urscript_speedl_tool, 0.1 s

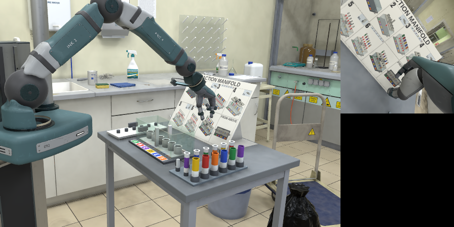R 158 326 1259, 9 99 -7, 77 -3 63, 21, tips 15 22 124, 15 72 125, 7 43 74. Base. Camera 464, 1 25 97, 100 -3 0

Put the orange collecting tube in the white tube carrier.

speedl(in_tool([-0.210, -0.112, 0.027, 0.09, 0.07, 0.53]), a=5)
rq_move(199)
set_thumb([0.000, 0.000, 0.000])
set_index([0.000, 0.000, 0.000])
set_middle([0.000, 0.000, 0.000])
set_base([0.000, 0.000, 0.00])
